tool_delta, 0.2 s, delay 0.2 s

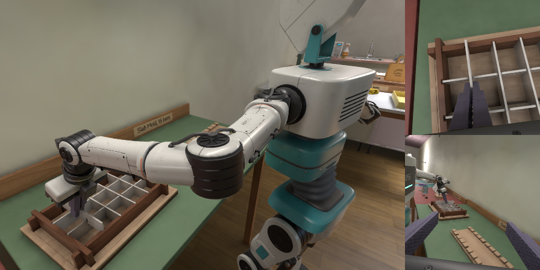R 393 213 1055, -91 7 -41, -42 -3 91, 128. L -344 463 447, -35 91 21, 50 0 87, 3. Base. Camera 538, 1 44 90, 100 -2 0

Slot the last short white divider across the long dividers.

R500500500 L495500509500500500497 B500500500
